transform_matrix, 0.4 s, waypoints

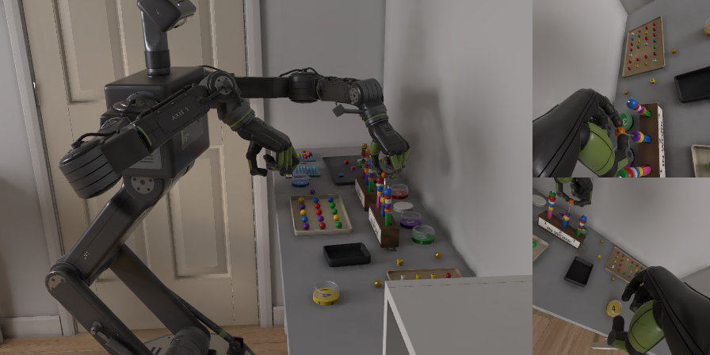R 390 -286 238, 0 1 -100, 99 16 0, 13, tips 17 27 106, 18 67 107, 7 44 74, -10 40 66, -21 39 60. L 609 -12 151, -3 4 -100, -71 70 5, 4, tips 18 -33 106, 18 -59 108, 6 -44 71, -9 -41 63, -21 -40 57. Base. Camera 673 -1431 660, -24 91 -34, 97 24 -4
right matrix: -0.158 0.988 0.003 0.390 0.987 0.157 0.009 -0.286 0.008 0.005 -1.000 0.238; gripper: 0.013; thumb: 0.017 0.027 0.106; index: 0.018 0.067 0.107; middle: 0.007 0.044 0.074; ring: -0.010 0.040 0.066; little: -0.021 0.039 0.060
left matrix: -0.704 -0.709 -0.034 0.609 -0.710 0.703 0.037 -0.012 -0.003 0.050 -0.999 0.151; gripper: 0.004; thumb: 0.018 -0.033 0.106; index: 0.018 -0.059 0.108; middle: 0.006 -0.044 0.071; ring: -0.009 -0.041 0.063; little: -0.021 -0.040 0.057
base: 0.000 0.000 0.000

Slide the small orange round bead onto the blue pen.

right ring: -0.010 0.041 0.065
left matrix: -0.705 -0.709 -0.033 0.612 -0.710 0.704 0.038 -0.012 -0.003 0.050 -0.999 0.143; gripper: 0.003; thumb: 0.018 -0.033 0.105; ring: -0.010 -0.041 0.063; little: -0.021 -0.039 0.057
